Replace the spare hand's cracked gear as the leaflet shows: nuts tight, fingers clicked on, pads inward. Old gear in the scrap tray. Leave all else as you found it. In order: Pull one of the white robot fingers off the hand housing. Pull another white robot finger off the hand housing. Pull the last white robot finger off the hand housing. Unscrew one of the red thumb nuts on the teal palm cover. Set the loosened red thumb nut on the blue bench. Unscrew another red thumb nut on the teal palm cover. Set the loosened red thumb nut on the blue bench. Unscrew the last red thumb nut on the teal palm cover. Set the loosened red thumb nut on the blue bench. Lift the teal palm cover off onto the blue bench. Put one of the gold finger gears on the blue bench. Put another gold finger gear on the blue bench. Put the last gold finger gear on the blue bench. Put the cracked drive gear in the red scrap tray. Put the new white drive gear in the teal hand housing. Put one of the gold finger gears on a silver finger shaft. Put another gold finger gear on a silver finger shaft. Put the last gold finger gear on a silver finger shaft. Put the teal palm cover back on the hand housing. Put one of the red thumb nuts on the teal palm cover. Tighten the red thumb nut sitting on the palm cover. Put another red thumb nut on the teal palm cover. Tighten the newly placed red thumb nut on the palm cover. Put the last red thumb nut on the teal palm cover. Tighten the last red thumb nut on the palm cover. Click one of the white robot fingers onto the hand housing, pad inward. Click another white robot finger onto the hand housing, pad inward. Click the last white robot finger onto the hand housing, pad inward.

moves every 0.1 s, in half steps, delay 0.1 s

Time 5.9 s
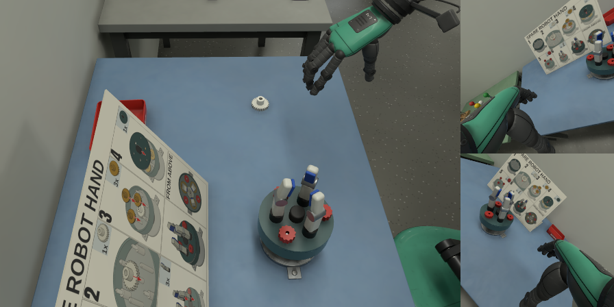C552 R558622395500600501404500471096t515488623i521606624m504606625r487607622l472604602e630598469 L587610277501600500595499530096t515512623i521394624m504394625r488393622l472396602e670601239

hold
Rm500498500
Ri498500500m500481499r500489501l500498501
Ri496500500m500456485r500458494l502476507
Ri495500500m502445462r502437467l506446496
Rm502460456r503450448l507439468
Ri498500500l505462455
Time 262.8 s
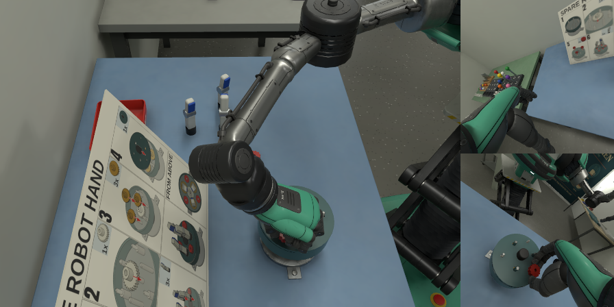C552 R530642327500600502600500498021t515527624i524564626m506563626r490541566l478539559e545594395 L589610271501600500575499567096t515512623i521394624m504394625r488393622l472396602e680601270

R497500501502522501500t503525491i498490496m499489494e492494525
R499500502499548502500t503523492r500500497l501501497
R501498503499578502500t502522492i498488496m499488495r500500497
R501498503500604500500i498488497l501500498e471500620
R499498502498618499500r500500497l500500498
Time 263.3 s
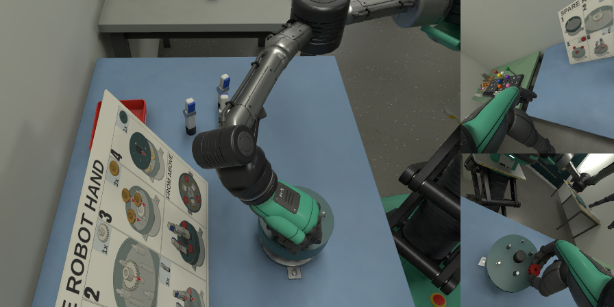C552 R530642327498600503594503465018t516530624i523564624m505562624r490541562l479540556e541594406 L589610271501600500575499567096t515512623i521394624m504394625r488393622l472396602e681601270

R501498503498620499500
R502498501497610501500m501489496r500501497l500500498e499478592
R502500501497596501500
R502500501498590499500r500501497l500501498
R502500501498586499500
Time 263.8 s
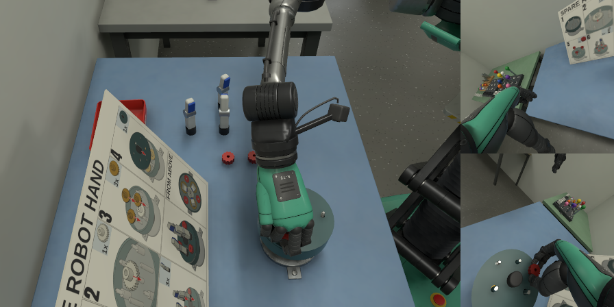C552 R530642327499600503519503402018t515530624i523564625m506563625r490541558l479540553e539590432 L589610271501600500575499567096t515512623i521394624m504394625r488393622l472396602e681601270

R503500502499584502500
R503500502500588500500r500501499l500501499
R503500499500596500500
R503500499502602501500
R503500499502610501500e499486423
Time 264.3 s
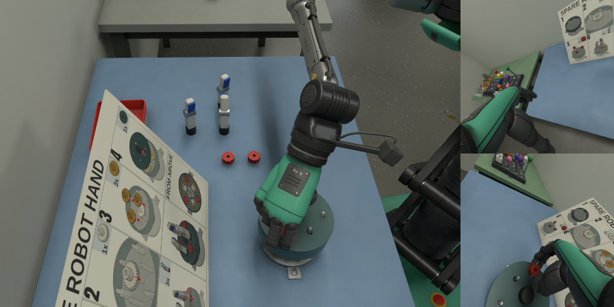C552 R529642327499600501440500420018t515531624i523564625m507563625r490542556l478542551e539586433 L589610271501600500575499567096t515512623i521394624m504394625r488393622l472396602e681601270

R501500498502618501500
R501500498502620501500
R501500498502616501500e519502393
R501500498503596502500
R503498499503572502500e521500433
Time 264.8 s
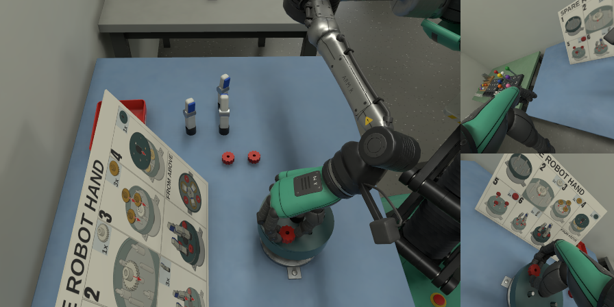C552 R529641327498600499401499513018t512530623i523563625m507563625r490542556l478542551e541584409 L589610271501600500575499567096t515512623i521394624m504394625r488393622l472396602e681601270

R502498501502540501500t508523492r499501500
R502498501500514500500
Rt509522492m499487494
hold
R502498501501504498500t509523492e502494497
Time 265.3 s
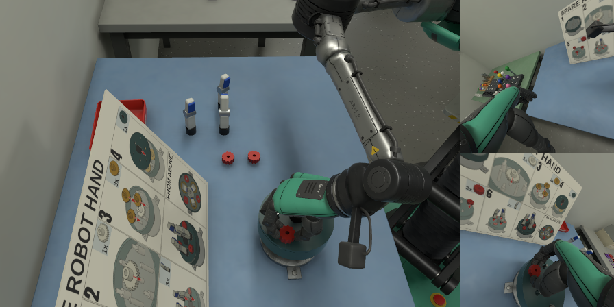C552 R529641327497600500411497545017t511530623i524562625m507563625r490543556l478542551e544585400 L589610271501600500575499567096t515512623i521394624m504394625r488393622l472396602e681601270

R503498499501520498500e509484480
R503500499500538500500e518474466
R503498499500548500500t509522492e522476459
R503498499500546500500e522478462
R503498499500528500500
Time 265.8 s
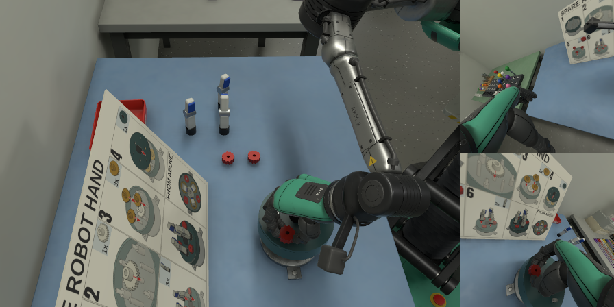C552 R529641327497600501421498561017t512531623i524562625m507563625r489543556l478542551e547580394 L589610271501600500575499567096t515512623i521394624m504394625r488393622l472396602e681601270

hold
hold
R503498502t507517495i499492498m499489496e501496498
R502496501t502506499i499497499m499496499e504486498
R502484501t500499500i500501500m500501500e508474495
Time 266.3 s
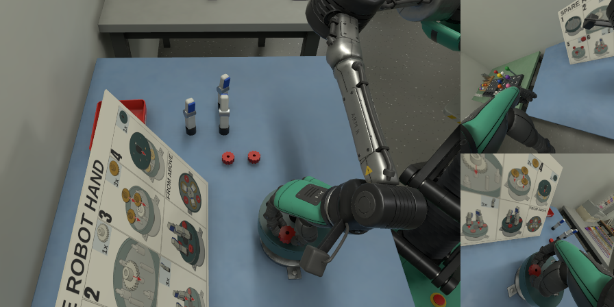C552 R529641327497600501432497573017t513531623i524562625m507564625r489543556l478542551e548578391 L589610271501600500575499567096t515512623i521394624m504394625r488393622l472396602e681601270

R502468504500498500500t500499500i499502500m500501500e508464502
R499456518500484500500t500499500i500501500m500502500e500452528
R495458536500466500500t500496500i500504500m500504500r500499502l500499501e489452558
R489472558501444498500t501495500i500505500m500505499r500498503l501498503e475460597
R484490574501428498500t502496501m500503500r501497504l501498506e468480630
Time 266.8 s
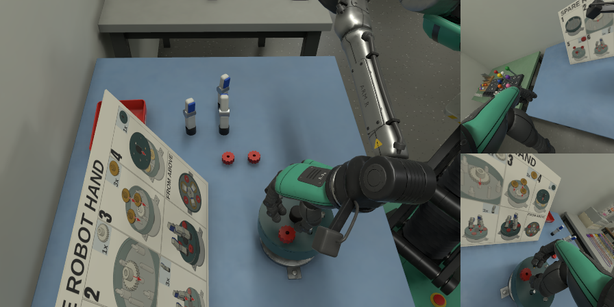C552 R529633330497600501423497564023t513528624i524565625m507567626r490543556l478542551e548568397 L589610271501600500575499567096t515512623i521394624m504394625r488393622l472396602e681601270

R482500585500416500500i500503500r500499506l500500504e468504656
R484506590500412500500r500500504l500500502e480526672
R486510591500410500500r500500502l500500502e501538679
R487514590501408498500r500500502e522560683
R486516587500410500500r500500502
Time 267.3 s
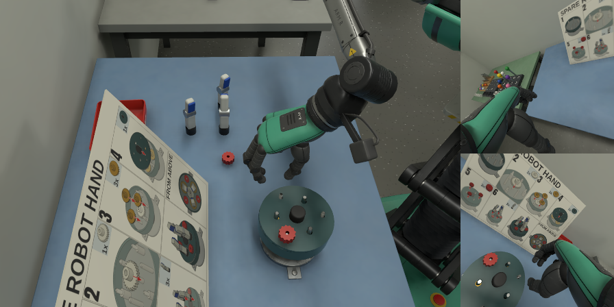C552 R524634353498600501400498493031t515524625i524570625m507570626r490541563l478540557e543570439 L589610271501600500575499566096t515512623i521394624m504394625r488393622l472396602e681601270

R486520587500414500500r500500502l501500501
R484530586500416500500r500500502
R484542581500420500500
R484558570500432500500l500499501
R488574556500446500500
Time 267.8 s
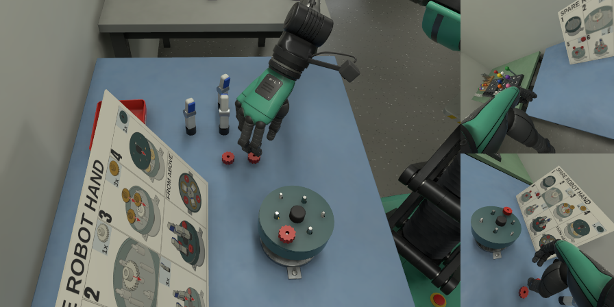C552 R521640374499600502431500428031t515524625i524570625m507570626r490540566l479540559e560593477 L589610271501600500575499567096t515512623i521394624m504394625r488393622l472396602e681601270

R492574537500464500500
R496558519500482500500
R499534506e495492497
hold
R502502501
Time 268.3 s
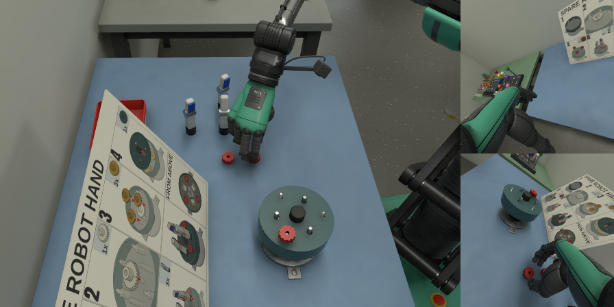C552 R519658384499600502462501408031t515524625i524570625m507570626r490540566l478539560e565597481 L589610271501600500575499567096t515512623i521394624m504394625r488393622l472396602e681601270

hold
R500500500
R500506500
R502514501500502500500
R502522501
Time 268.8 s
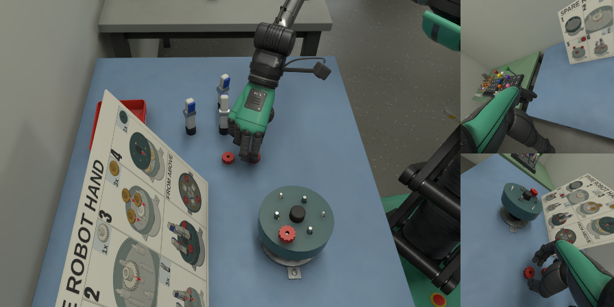C552 R519659384499600502462501408031t515524625i524570625m507570626r490540566l478539560e565597481 L589610271501600500575499567096t515512623i521394624m504394625r488393622l472396602e681601270

R500528500t500501500m500499500
R499524502t500506500i500496500m500494500
hold
R500502500t500506500i500496500m500494500
R500498500500498500500t500500499i500496500m500498499
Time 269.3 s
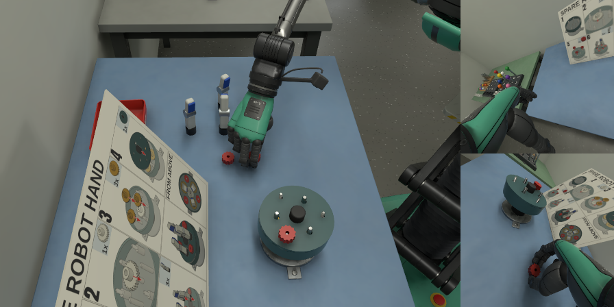C552 R519664384500600502461501408025t515527625i524568625m507566626r490540566l478539560e564597481 L589610271501600500575499567096t515512623i521394624m504394625r488393622l472396602e681601270

Ri500496500
R500500500i500495500
Rt501505499i500500499m499498499
Rt501512498i499498499m499495499r500500498l501501498
Rt501513498r500500497
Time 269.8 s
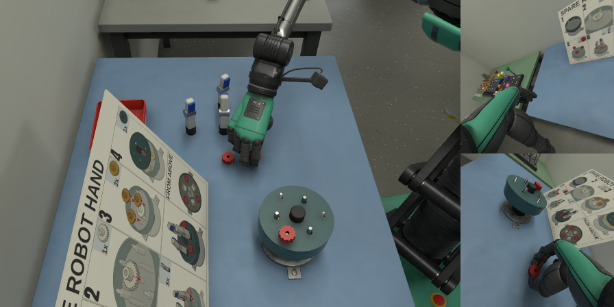C552 R519664384499600502462501408021t515527624i524563625m507564625r490540566l478539560e564597481 L589610271501600500575499567096t515512623i521394624m504394625r488393622l472396602e681601270

Rt501510498i499496499m500495498l501500497
Ri499494499m500494498r500500497l501500498
R500494500t501508498i499495499r500500497l500500498
R500486500t500507498m500495498r500500497l500500498
R501462498500496500500r500500497l500500498
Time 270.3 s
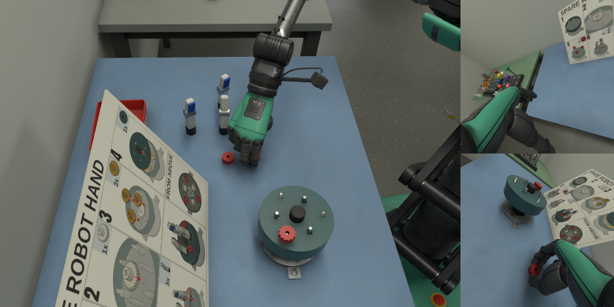C552 R519664384500600502462502408019t515530624i524564625m506563625r490540563l479540556e564597481 L589610271501600500575499567096t515512623i521394624m504394625r488393622l472396602e681601270

R502432497500494500500i500496499l500501498
R508414486500480500500r500501497l500501498
R518408473500462500500
R523418460500442500500t500509498r500501498l500501498
R529436447500424500500
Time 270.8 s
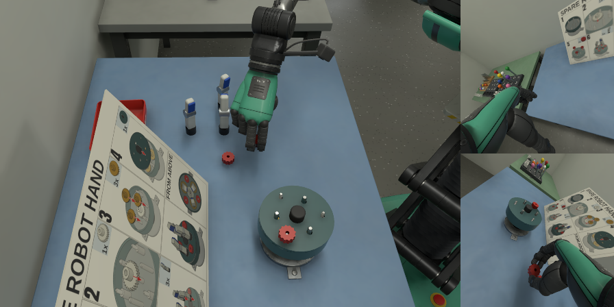C552 R521646381499600502476501403019t515529624i524564625m506563625r490541558l479541553e563595480 L589610271501600500575499567096t515512623i521394624m504394625r488393622l472396602e681601270

R531454439499414497500
R535468437499408497500t501508498r499501499
R535478437499406497500e440454404
R535484437499408497500e448460391
R535488437499408497500e456466381
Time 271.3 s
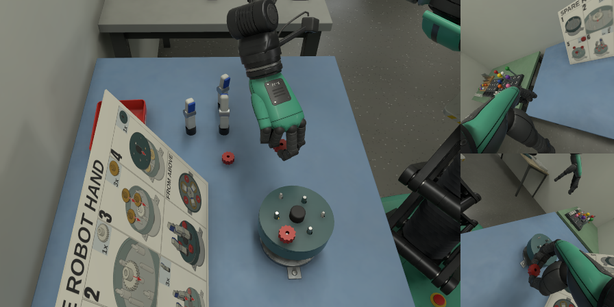C552 R529635368500600502546502411019t514530624i524564625m506563625r490542557l478541551e548585461 L589610271501600500575499567096t515512623i521394624m504394625r488393622l472396602e681601270

R538492436499408497500
R536492435498408499500
R536496435500408500500
R535502437501410498500e503494360
R536508440501412498500e517496366
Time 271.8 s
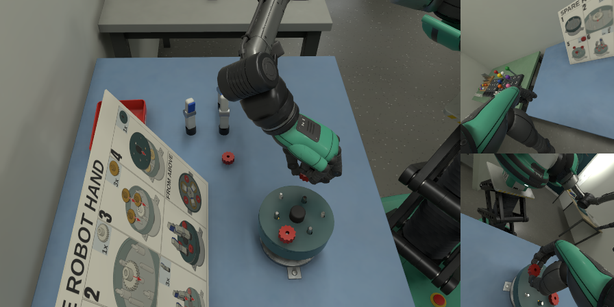C552 R539632349501600503599499486019t515530624i524564625m506563625r490542556l478541551e540580426 L589610271501600500575499567096t515512623i521394624m504394625r488393622l472396602e681601270

R528518452500428500500e520508396
R519528467502452501500e518512430
R509524485502476501500
R503512495500490500500
R500502500
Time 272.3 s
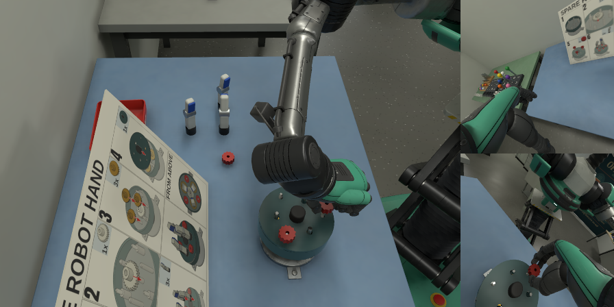C552 R546637338501600506591497541019t515530624i524564625m506563625r490542556l478541551e544581401 L589610271501600500575499567096t515512623i521394624m504394625r488393622l472396602e681601270

hold
hold
R502502501501502503500
R502506501503502506500
R502510501503500506500
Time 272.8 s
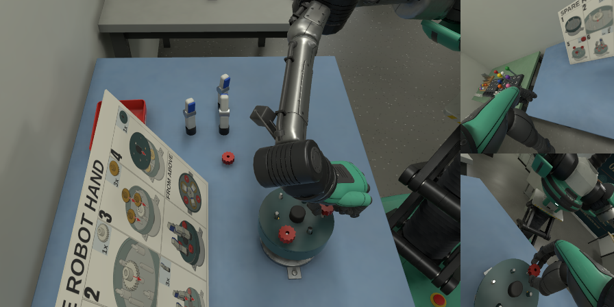C552 R546637338500600506591497542019t515530624i524564625m506563625r490542556l478541551e544582401 L589610271501600500575499567096t515512623i521394624m504394625r488393622l472396602e681601270

R500512500
R500514500
R500516500
R500512500
hold
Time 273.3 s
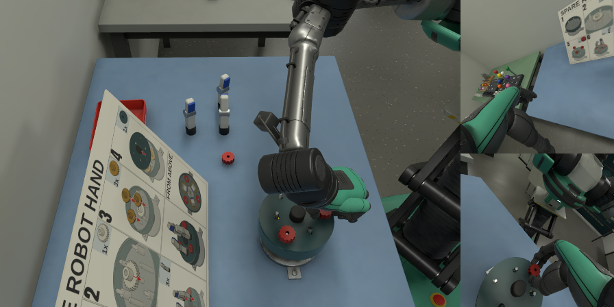C552 R546640338497600507591499542019t515530624i524564625m506563625r490542556l478541551e544583400 L589610271501600500575499567096t515512623i521394624m504394625r488393622l472396602e681601270

hold
hold
R500502500500536500500t501510497i499495498m500494498r500501500
R499502502499572502500t502518494i498491497m500490496e482496559
R498502503497598501500t503524492i498488496m499488495
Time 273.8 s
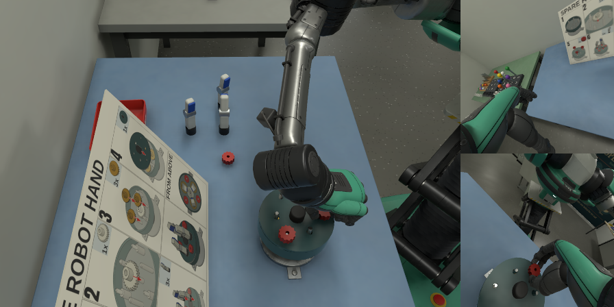C552 R546641338498600507597500525018t515530624i524563625m506563625r490542556l478541551e543583402 L589610271501600500575499566096t515512623i521394624m504394625r488393622l472396602e681601270

R499500502497612501500t503524492e481494607
R499500502498618499500e490488615
R499500502498620499500m500488495
R501500503498614499500r500500499e508484605
R501502503498608499500
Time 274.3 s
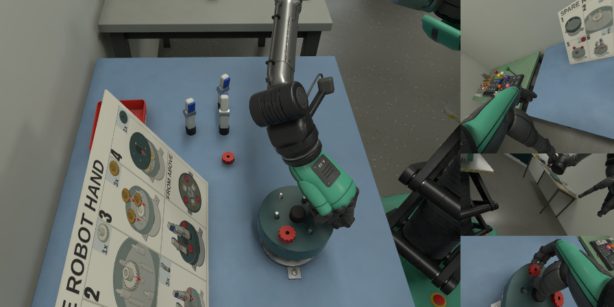C552 R546642338502600505571503429017t514531624i524563625m506562625r490543557l478541551e540581429 L589610271501600500575499567096t515512623i521394624m504394625r488393622l472396602e681601270

R501500503498594499500e517468561 Le500502500
R502500501498580499500
R502500501498572499500
R502500501500570500500e511472513
R502502504502570501500e503496506
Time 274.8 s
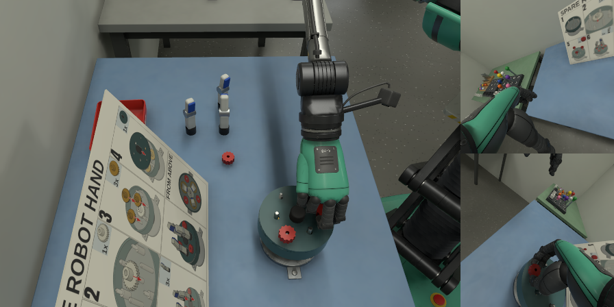C552 R545642338503600501498501400017t514531624i524563625m506562625r490543556l478541551e544573444 L589610271501600500575499567096t515512623i521394624m504394625r488393622l472396602e681601270

R501502503501570503500e495518504
R498502503499572502500e490534494
R500502504499586502500e483536469
R499502502502604501500
R500502500502616501500t504523492i497487496e489484401
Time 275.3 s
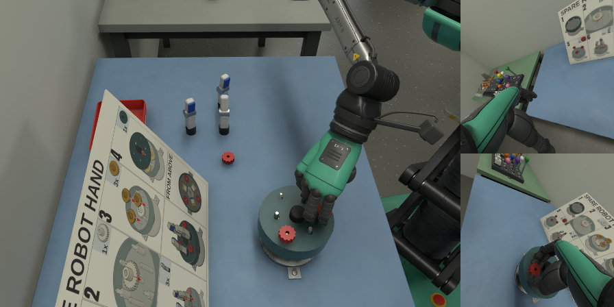C552 R545642338501600498439499421017t514531624i525563625m506562625r490543556l478541551e542577442 L589610271501600500575499567096t515512623i521394624m504394625r488393622l472396602e681601270

R500502500501620503500
R500502500501620503500e507480374
R499502502502620501500e517482380
R499502502502608501500
R500502500502592501500t502521493i498490497m500491496e526484418
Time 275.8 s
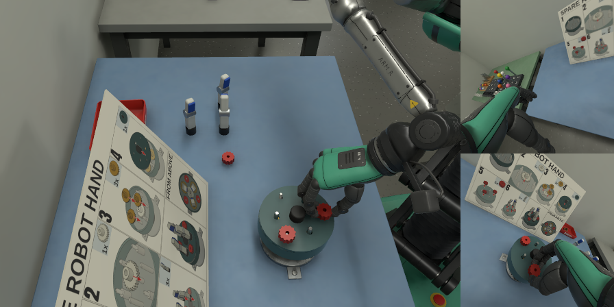C552 R545641338495600496404497526017t515530624i524562625m506561625r490543556l478541551e542573413 L589610271501600500575499567096t515512623i521394624m504394625r488393622l472396602e680601270

R500502500503560499500t501509498i499496499m500496499e523476446
R500500500503522499500t500499500i500501500m500501500
R497496501504476498500i500501500
R497492501508438495500t501499500i500502500m500501500e495482536
R500488500506410497500t500499500i500502500m500502500e489478566
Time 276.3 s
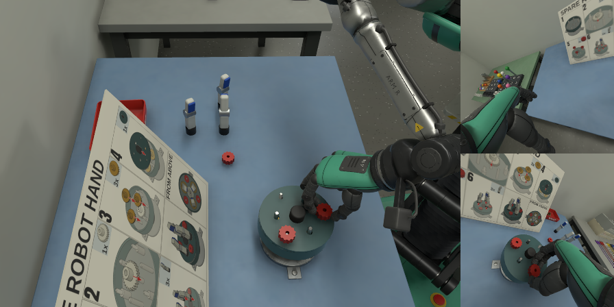C552 R545641338496600499411497545021t515527625i524564625m506563625r490543556l478541551e546570404 L589610271501600500575499566096t515512623i521394624m504394625r488393622l472396602e680601270

R502486501503392499500t499497500i500504500m500505500r500500501e485486593
R501490503501384498500t499496499i500504500m500506500r500498503l500499504e483504611
R501494503500382500500r500498506l500499503e488516618
R501500503498384499500t500499500i500502500r500499504l501498506
R499498502498388499500l501499504e503528602
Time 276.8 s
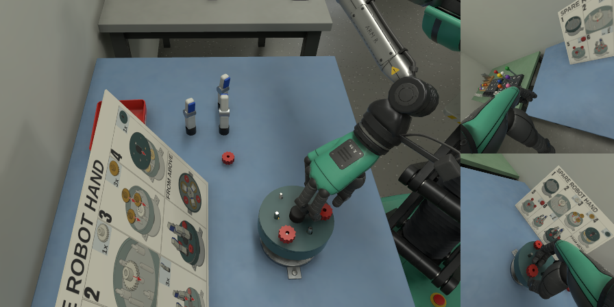C552 R545639338497600502409498458030t515523624i524569625m506569625r490541559l478540554e543568427 L589610271501600500575499567096t515512623i521394624m504394625r488393622l472396602e680601270

R499498502498398499500r500500502l501499504
R500496500498410499500
R500498500498416499500r500500502
R497498501498420499500r500500502l500500501
R496500500499422497500r500500502e493534500 Le500498500
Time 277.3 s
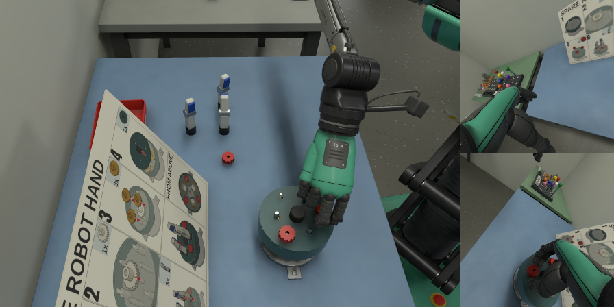C552 R546640338497600503487502401031t515524625i524570625m506570625r490541564l479539559e543575445 L589610271501600500575499567096t515512623i521394624m504394625r488393622l472396602e680601270

R497498498499420497500r500500502e488552486
R498500499499412497500e484566472
R500500500499402497500
R500500500501392498500
R501498498501384498500
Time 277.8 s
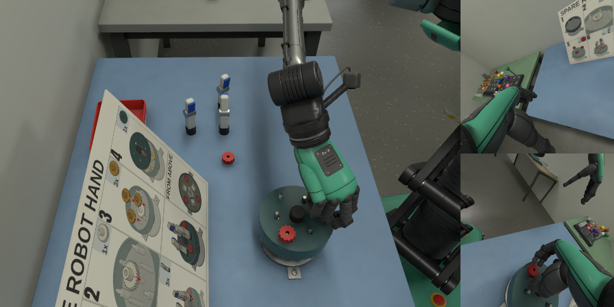C552 R546640338498600502565503424031t515524625i524570625m506570625r490541566l479539560e540587439 L589610271501600500575499567096t515512623i521394624m504394625r488393622l472396602e681601270

R502502497501380498500
R502506497501380498500e507500386
R501510498500388500500t500506500i500495500m500495500e514488394
R500508500502402501500e518490411
R500506500503430502500t500506500i500495500m500495500
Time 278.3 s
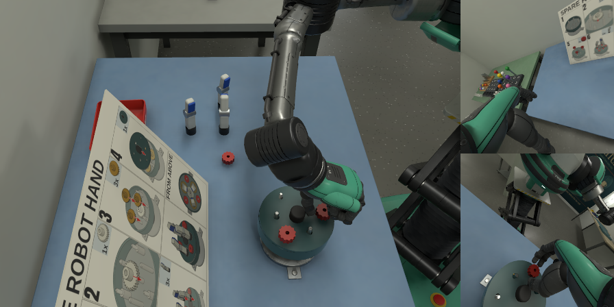C552 R546641338499600501599501512029t515525625i524569625m506569625r490541566l479539560e540590412 L589610271501600500575499567096t515512623i521394624m504394625r488393622l472396602e680601270

R500500500502468501500t500502500i500495500m500495500
R500498500502492501500t500500499i500495500m500495500
Rt500503499i500499500m500499500
Rt501513497i499496499m500496498r500500499l500500499
R500500500501520503500t502522494i498492497m500492496r500500497l501500497
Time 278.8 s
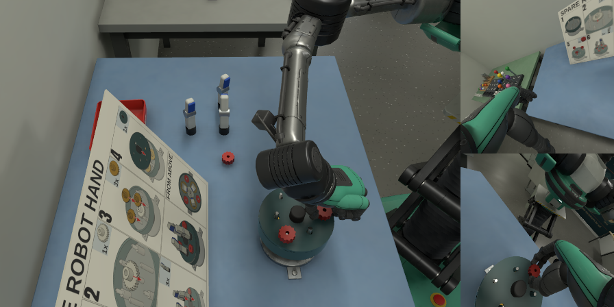C552 R546641338499600502591500542020t515528624i524563626m506563626r490541566l479539560e542589404 L589610271501600500575499567096t515512623i521394624m504394625r488393622l472396602e680601270

R500500500499554502500t503527490i498488495m500488494
R501500503500584500500i498487495r500500497l501501497e484500574
R501500503500604500500m499488495r500500497l501500497
R501500503500614500500i498487496l500500498
R501500503498618499500r500500497l500500498e498492613
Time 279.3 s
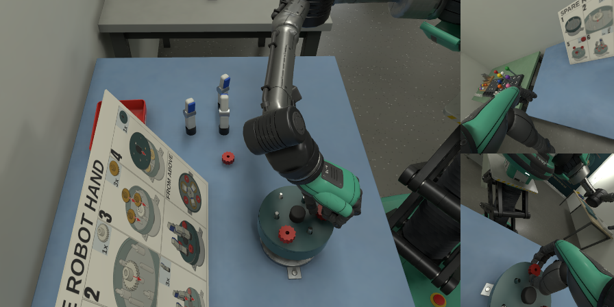C552 R546642338498600503599502487017t515531624i524563625m506563625r490541562l479540556e539590417 L589610271501600500575499567096t515512623i521394624m504394625r488393622l472396602e680601270

R501500503497616501500
R502500501497610501500t503525491r500501497l500501498
R502500501498604499500
R502498501498594499500e513478549
R502500501499586502500m500487495r500501498l500501499
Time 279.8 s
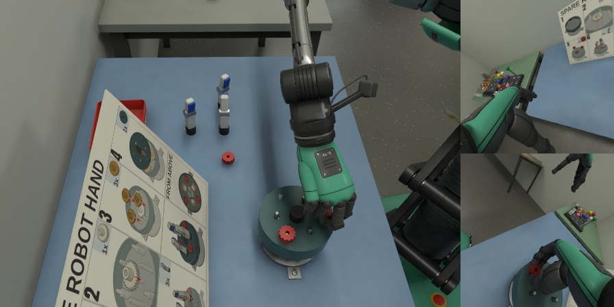C552 R546642338499600503538503408017t515531624i524563625m506563625r490541558l479540553e541587442 L589610271501600500575499567096t515512623i521394624m504394625r488393622l472396602e681601270

R502500501499584502500
R502500501500584500500
R502500501500586500500
R500500500501594503500
R500500500502604504500
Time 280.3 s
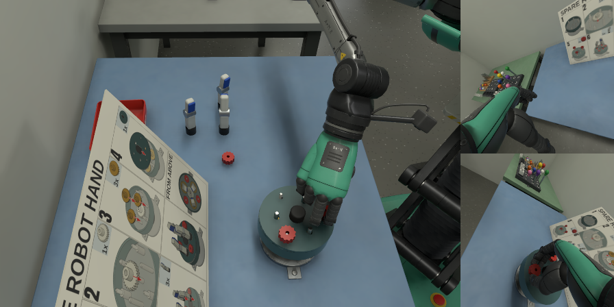C552 R546642338499600501452500413017t514532624i525563625m506564625r490542556l478541552e542583445 L589610271501600500575499567096t515512623i521394624m504394625r488393622l472396602e680601270

R500500500502612501500
R500500500502618501500e494484388
R498500499503620502500
R500502500503620502500e513490380
R500500500502612501500t505526490i497487495r499501500l500501499e524468396
